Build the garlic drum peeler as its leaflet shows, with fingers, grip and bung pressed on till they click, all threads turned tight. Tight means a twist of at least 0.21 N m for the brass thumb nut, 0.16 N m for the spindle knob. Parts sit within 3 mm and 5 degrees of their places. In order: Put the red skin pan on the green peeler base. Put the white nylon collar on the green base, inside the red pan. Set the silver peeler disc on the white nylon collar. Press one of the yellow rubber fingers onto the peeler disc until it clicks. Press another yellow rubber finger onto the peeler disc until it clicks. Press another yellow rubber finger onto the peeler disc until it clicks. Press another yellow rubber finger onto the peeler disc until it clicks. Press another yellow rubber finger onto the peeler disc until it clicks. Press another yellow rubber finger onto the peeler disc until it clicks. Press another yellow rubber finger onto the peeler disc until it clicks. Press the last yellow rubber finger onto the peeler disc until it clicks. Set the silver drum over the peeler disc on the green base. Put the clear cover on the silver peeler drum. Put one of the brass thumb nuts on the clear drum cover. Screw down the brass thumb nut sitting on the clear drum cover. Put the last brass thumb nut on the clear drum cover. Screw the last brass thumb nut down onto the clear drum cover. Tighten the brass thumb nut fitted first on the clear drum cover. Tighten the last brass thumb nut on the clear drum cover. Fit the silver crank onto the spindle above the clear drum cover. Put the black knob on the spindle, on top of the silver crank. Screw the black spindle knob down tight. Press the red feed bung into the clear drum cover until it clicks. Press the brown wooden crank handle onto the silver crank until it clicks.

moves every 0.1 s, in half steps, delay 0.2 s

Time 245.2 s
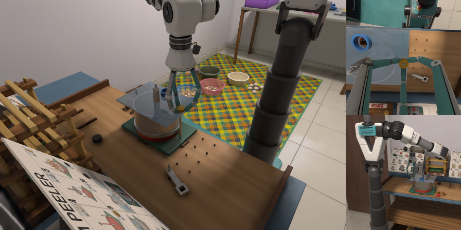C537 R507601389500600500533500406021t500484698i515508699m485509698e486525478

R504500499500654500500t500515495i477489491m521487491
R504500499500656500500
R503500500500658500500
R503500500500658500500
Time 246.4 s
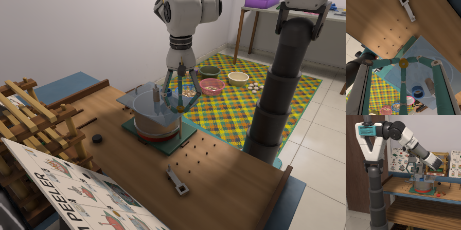C537 R507601389500600499418501557022t500483698i516509699m485509699e500545479

Rt500499500i501502499m498501500
Rt500498500i501502500m498501500
Rt500497500i503502500m497501500
Ri502501500m498501500
Rt500498500i503501500m498501500
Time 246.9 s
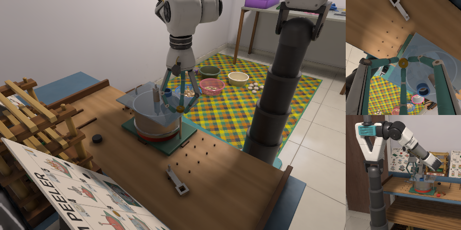C537 R507601389500600500424500564030t500479699i519511699m481511699e501546479

Rt500498500i502501500
Rm498501500
Rt500498500
Rt500499501
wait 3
R503496500
R503488500
R500472503
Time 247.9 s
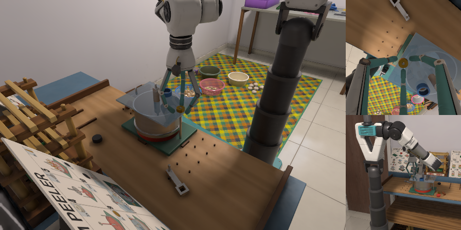C537 R507601389500600500423500564037t500475700i522512699m478513699e501546479

R495456507500498500500t500499500i501501501m499501501
R483434520501492499500i501501501e460450515
R468416537502486496500i501501500e430406536
R447402558502478496500e419374559
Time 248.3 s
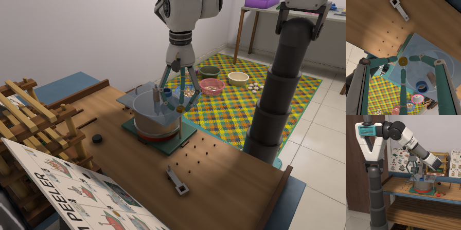C537 R507597389500600499423500564038t500475700i522513700m478513699e500545479

R434400576502472493500e432370580
R419416592503460489500e455380597
R410438603502450485500e475384606
R398466611501442483500e489388610
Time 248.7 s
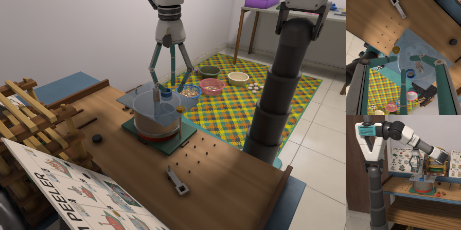C537 R499582397502600500417501556040t500474700i523513700m477514700e490529486

R390484617500436482500e499390606
R386496621500432482500
R387502620497432481500
R399520609495436483500
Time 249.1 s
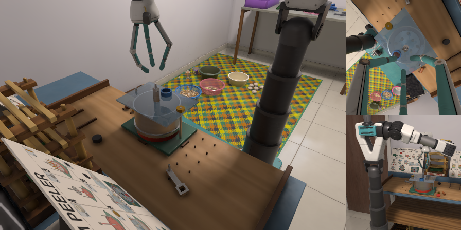C537 R483574415510599503405509528040t500474700i523514700m477514700e487511504

R414542593494444484500
R441582566496456487500
R465618539498466491500
R486648518497476494500
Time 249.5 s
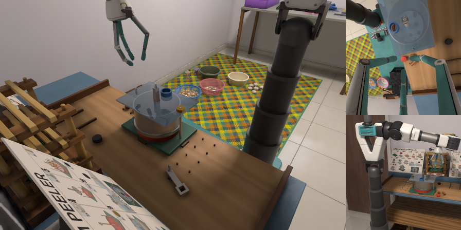C537 R466577434519598506402519492040t500474700i523514700m477514700e488500514

R495662507497480497500
R501664501497484497500
R503654500499486499500
R503624500499490499500
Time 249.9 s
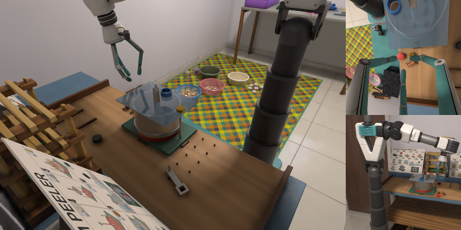C537 R462598439524597507406525476040t500474700i523514700m477514700e489508512

R503588500500492500500
R503550500
hold
hold
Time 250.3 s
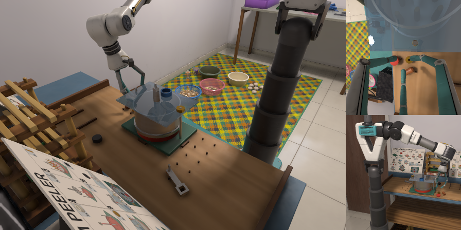C537 R462620439525596508409526470040t500474700i523514700m477514700e491520506

R503502500499500501500
hold
hold
hold
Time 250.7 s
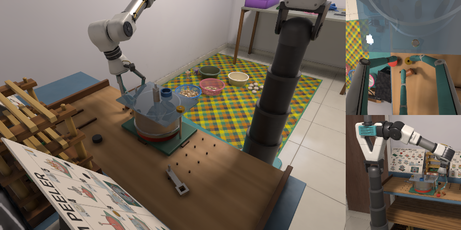C537 R462623439525597509409526469040t500474700i523514700m477514700e492522505

R504506502
R504516502
R505532503
R507544502500498500500
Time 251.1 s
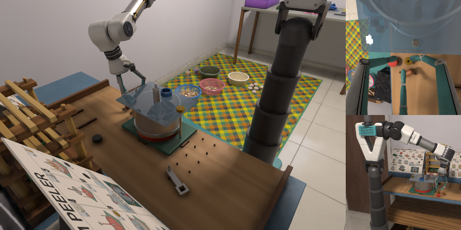C537 R462623439525597508409526468040t500474700i523514700m477514700e492521505

R508548503
R510546502
R507534502
R507524502t500503500i498498500m503498500
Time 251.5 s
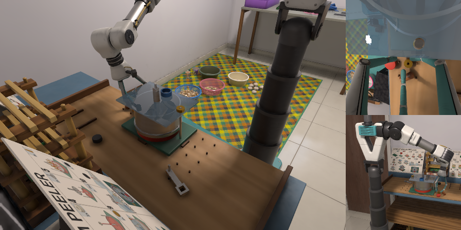C537 R462630439525596508409526468040t500474700i523514700m477514700e493524504

Rt500509500i493496500m508495500
Rt500502499i498499499m503498499
R503502500t500506498i492495498m508495497
Rt500509497i488493496m512493495
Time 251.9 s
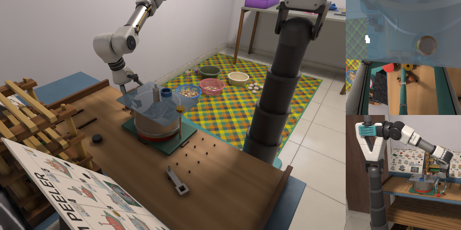C537 R463634440525597508409526468029t500480700i519511700m482510700e494527502

Rt500510498i486492496m514493496
hold
Rt500505499i491496498m508496498
Rt500505499i495497499m505497499
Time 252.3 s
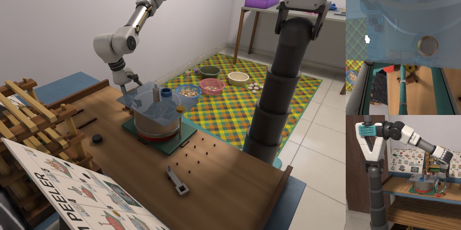C537 R463634439525597508409526468005t500489697i508504696m493504696e494527502

Rt500494503i508505504m492505504
hold
Rm493505503
Ri502502501
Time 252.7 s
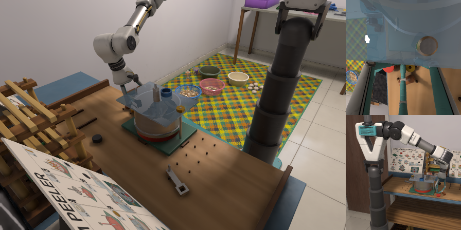C537 R463634439525597508409526468009t500488698i509505698m491504698e494527502

Rt500494500i505504500m494504500
Rt500489500i510506500m490506500
hold
Rt500495500
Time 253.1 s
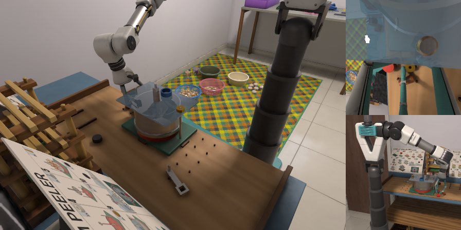C537 R463634439525597508409526468025t500481699i516509699m484509699e494527502

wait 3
R501494499
R500484500
R497466500
R496450498
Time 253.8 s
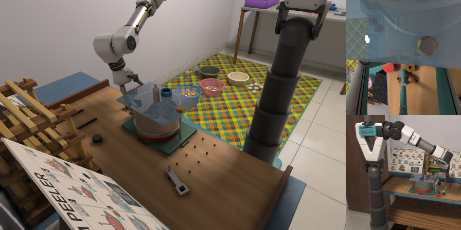C537 R463634439525597508409526468040t500474699i523513699m477513699e494527502

R495444497501500501500
R497450497
R499468499
R501484499
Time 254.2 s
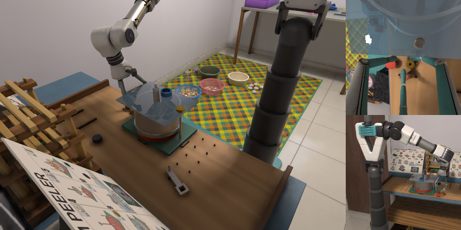C537 R462627439524597508409526468040t500474699i523513699m477513699e493523504

hold
hold
hold
hold
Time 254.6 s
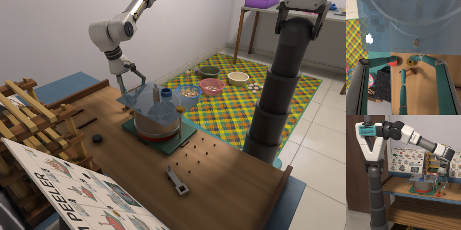C537 R462623439524597509409526468040t500474699i523513699m477513699e492522505

R498500507492490500500
R494500514483474499500
R485502525469448501500
R480502532456426502500
R479504524446410506500
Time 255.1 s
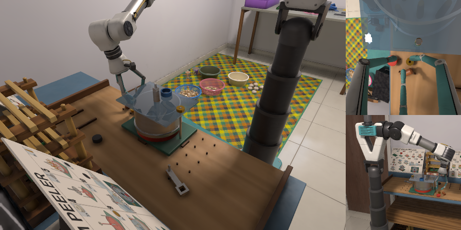C537 R461623440524597507411525463040t500474699i523513699m477513699e492520506

R481502509444408510500
R489502491454422512500
R497500481467444511500
R501500483481468506500
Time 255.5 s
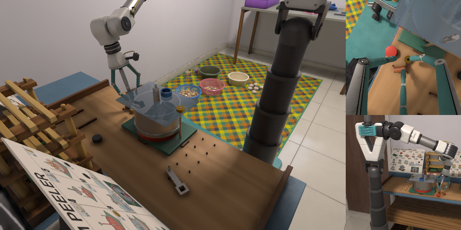C537 R457623442522597491437507423040t500474699i523513699m477513699e493513514

hold
hold
hold
hold
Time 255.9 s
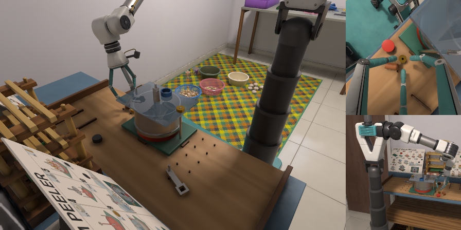C537 R456623439522596482458493410040t500474699i523513699m477513699e493512516

R504506499
R506516497
R507532496500500503500
R509544495
R509550495
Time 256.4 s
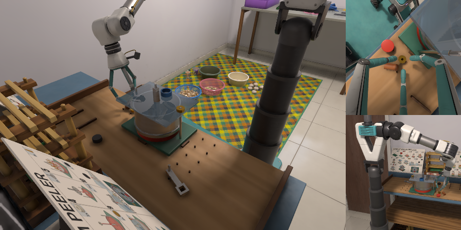C537 R457624439522596482458492409040t500474699i523513699m477513699e494513515

R509546495
R506534495
R504524496t500502500i498499500m502499500
Rt500508500i493496500m507496500
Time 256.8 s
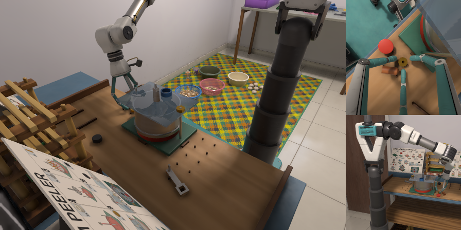C537 R458632438521596482459492409040t500474699i523513699m477513699e495518513

R503506500500498500500t500512500i490494500m510494500
Rt500512500i490494500m510494500
R503500500500500500500t500501499i498499499m503498499
R504502499t500506496i491495495m509494495
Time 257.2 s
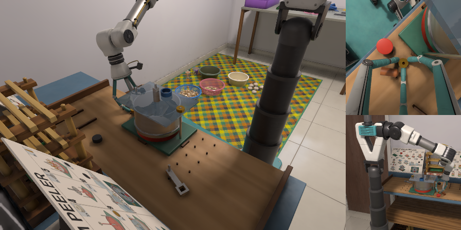C537 R458634438521596482459492409025t500481700i517510700m483510700e495520512

Rt500512494i484491492m517490492
Rt500514495i482490493m519489492
Rm518489493
Rt500511497i488493496m514490494
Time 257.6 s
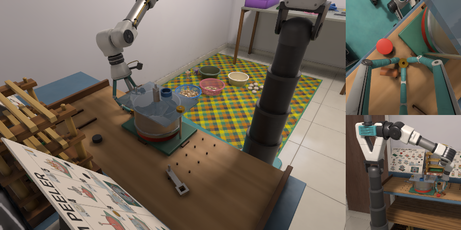C537 R458634438521596482459492409020t500483698i513508697m486509698e495520512

Rt500513497i486492495m516488494
Rt500514496i484491494m517488493
hold
R503500500m517488493
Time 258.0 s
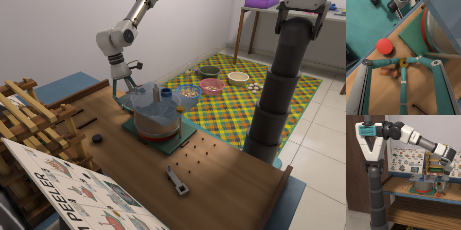C537 R458634438521596482459492409020t500483698i514508698m486509698e495520512

R503494500
R504484502
R501468504500496503500t500511497i487492496m513489495
R498448515498488504500
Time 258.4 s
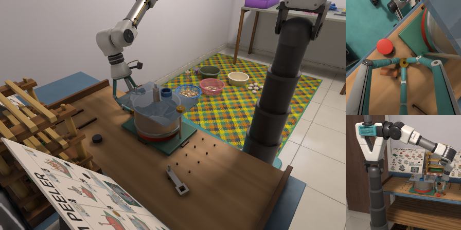C537 R458634438521596482459492409020t500484698i514508698m486509698e495520512

R490428533498478507500
R483410553497464511500i488492495
R476394572496448514500
R486390577495434518500
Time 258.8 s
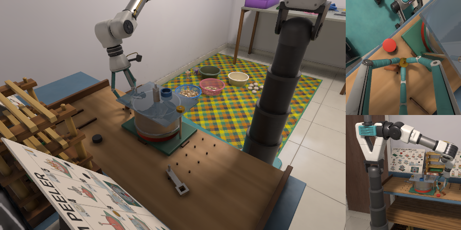C537 R457625441520597483466490407020t500483698i513508699m485508698e494514516

R506398567493422519500
R544420546493408519500
R588446520492396521500
R622468498490384519500
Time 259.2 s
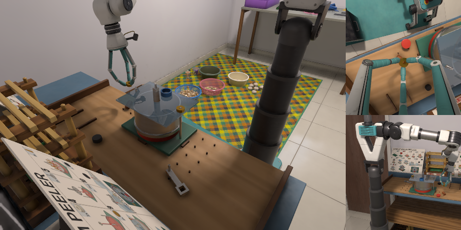C537 R454608453515598486503485401020t500483698i513508699m485508698e493492524

R645482485490378519500
R656490479492374518500
R661492476493372517500t500513496i486490494m516489494
R652490471495372515500i485489493m517488493
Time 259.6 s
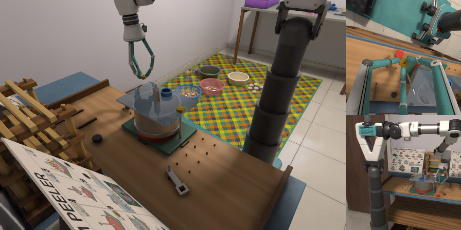C537 R473602453511599490564485425020t500483698i513508699m485508698e494475526

R632490467494372514500
R584486456495372512500
R523484442497372511500
R460480428498374513500
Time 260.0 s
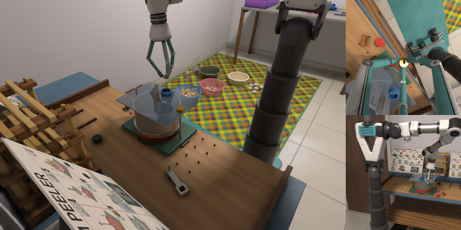C537 R496601449507600494599492488019t500483698i514508699m486508698e494473526

R411478416499374511500
R389476412501378510500e496632466
R383476412502382509500
R399478424503398506500
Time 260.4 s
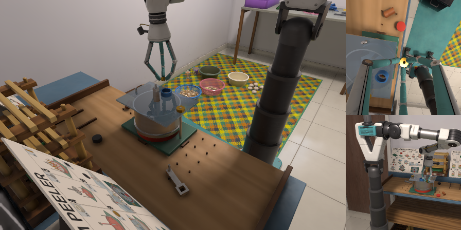C537 R489597438504600497583498556019t500483698i514507699m486508698e494490525

R424482442503422506500
R454488464501450504500
R478494482501472504500
hold
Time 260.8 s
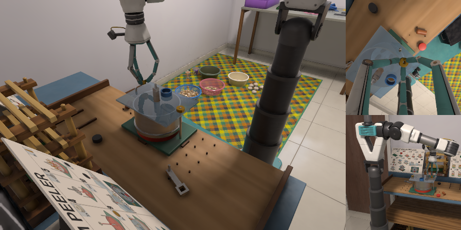C537 R473594426502600500541499591019t500483698i514507699m486508698e492509515

hold
hold
hold
R501502501500502503500
R500502500500502506500
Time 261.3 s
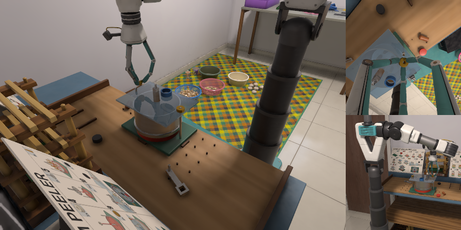C537 R470593424501600500534499594019t500483698i514507699m486508698e491512513

R497502500500500508500
R496504498499500511500
R493504498498500513500i485489493m515488494
R493506498499500514500
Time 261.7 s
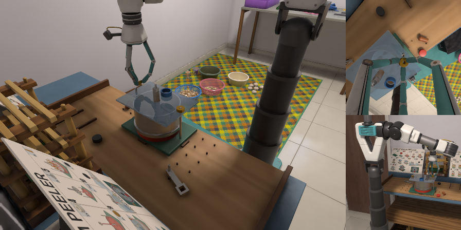C537 R470594424498600500534501594019t500483698i514507699m486508698e491512513

R493508498498500513500
R495510497499500511500
R496512498
R499514499
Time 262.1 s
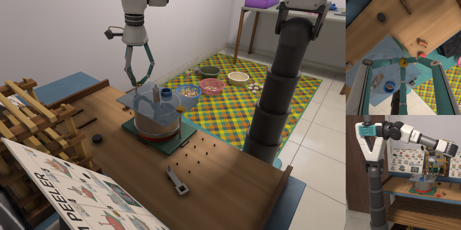C537 R468595424491600500534504594019t500483698i514507699m486507698e492512513

hold
hold
R503510500
hold
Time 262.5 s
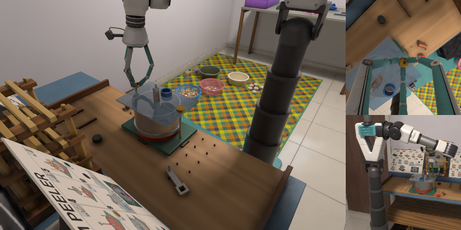C537 R467595424488599499534505594019t500483698i514508698m486507698e492513513

Ri485488493m516488493
hold
R503508500
R504502499
R506496500
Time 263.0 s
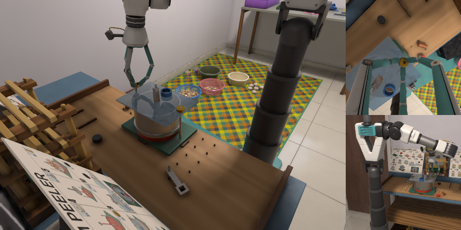C537 R467595424488599499534505594019t500483698i514507698m486507698e492513513

R503492500
R503490500m514489494
hold
hold
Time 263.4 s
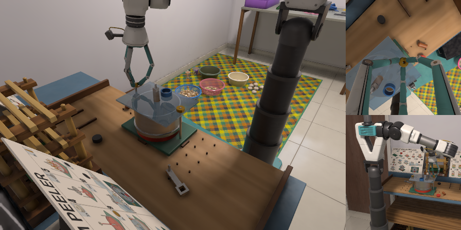C537 R467595424488599500534504594019t500483698i514507698m486507698e492513513

hold
hold
R504500499501500501500
R504500499503500503500
R506502497503500506500
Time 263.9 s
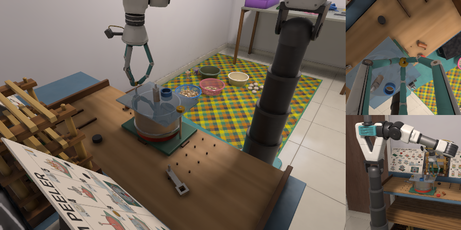C537 R467594424488599500534504594019t500483698i514507698m486507698e492512513

R507504496505500509500
R509508498505500509500
R509512498504500507500
R504512499
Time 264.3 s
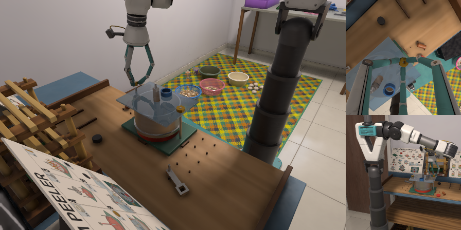C537 R467594424485599502534504594019t500483698i514507698m486507698e492513513

R503512500
R503510500501500501500
hold
hold
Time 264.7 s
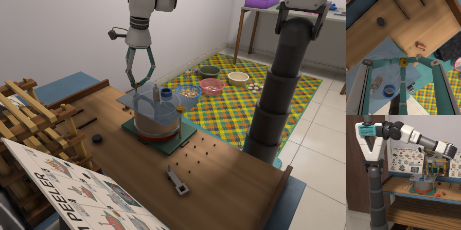C537 R467595424483598503534503594019t500483698i514507698m486507698e492516511

hold
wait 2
R503506500
R503504503
R503502500
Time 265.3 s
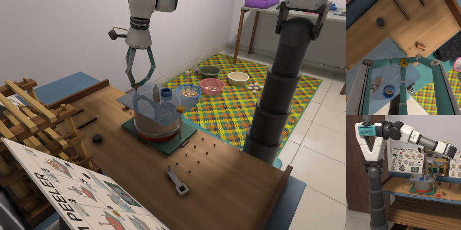C537 R467595424482598503534503594019t500483698i514507698m486507698e492516511

R504500499
R506500497
hold
R504498496
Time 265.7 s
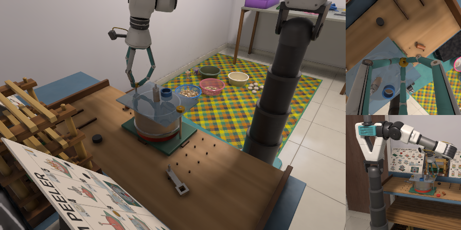C537 R467595424482598503534503594019t500483698i514507698m486507698e492516511

R503500495
R502502496
R501504499
R501506501
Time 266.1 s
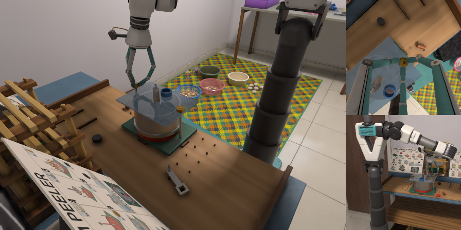C537 R467595423482598503534503594019t500483698i514507698m486507698e492516511

Ri484487492
R503504503
hold
R498500504
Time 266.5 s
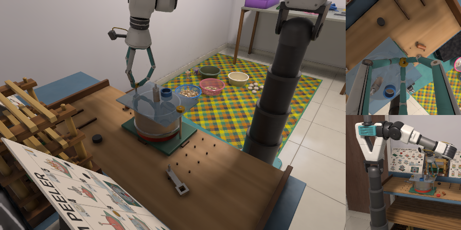C537 R467595423482598503534503594019t500483698i514507698m486507698e492516511

hold
R500500506
R503498506
R504498504
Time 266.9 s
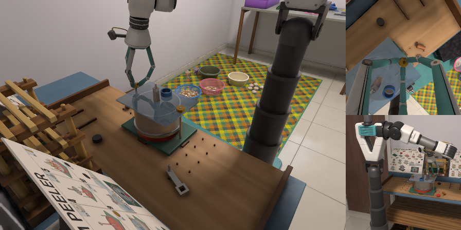C537 R467595424483598503534503594019t500483698i514507698m486507698e492516511

R503500503
R503504500
R503506500
R503506500
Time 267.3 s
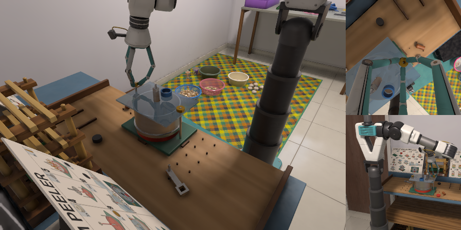C537 R467595424483598503534503594019t500483698i514507698m486507698e492515512

R503506500
R503508500
hold
R503506500
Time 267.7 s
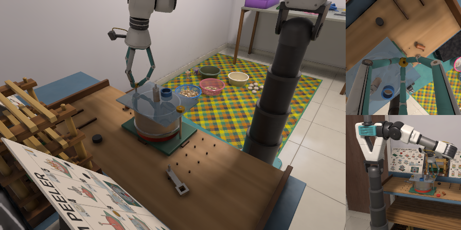C537 R467596424483598503534503594019t500483698i514507698m486507698e492515512

hold
R503506500499500499500
R503506500
R503506500
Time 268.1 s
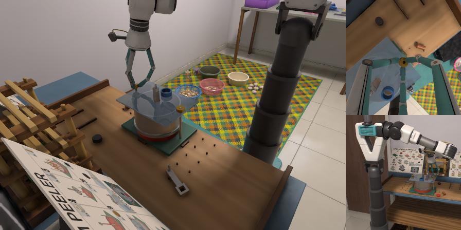C537 R467597424483598503534503594019t500483698i514507698m486507698e492516512

R503508500
hold
R503510500499500499500
R503508500
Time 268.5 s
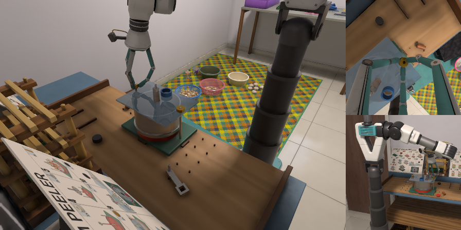C537 R467597424483599503534503594019t500483698i514507698m486507698e492516512

hold
R503506500
R503506500500500500500t499515495i484488493m513489495
R501500499
hold
